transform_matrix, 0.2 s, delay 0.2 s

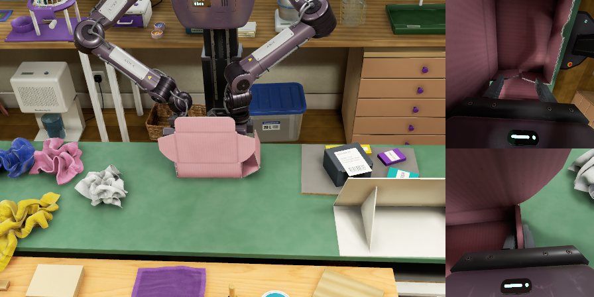R 478 -102 27, 65 0 -76, 0 -100 0, 13. L 449 102 74, 0 0 -100, -100 0 0, 67. Base. Camera 1765 204 1203, -76 -9 -65, -8 100 -5
right matrix: 0.757 0.002 0.654 0.478 0.000 -1.000 0.004 -0.102 0.654 -0.003 -0.757 0.027; gripper: 0.013
left matrix: 0.004 -1.000 0.002 0.449 -1.000 -0.004 -0.005 0.102 0.005 -0.002 -1.000 0.074; gripper: 0.067
base: 0.000 0.000 0.000

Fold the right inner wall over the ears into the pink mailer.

right matrix: 0.743 0.012 0.670 0.481 0.031 -0.999 -0.015 -0.105 0.669 0.032 -0.743 0.015; gripper: 0.006
left matrix: 0.002 -1.000 -0.006 0.446 -1.000 -0.002 -0.001 0.103 0.001 0.006 -1.000 0.063; gripper: 0.068
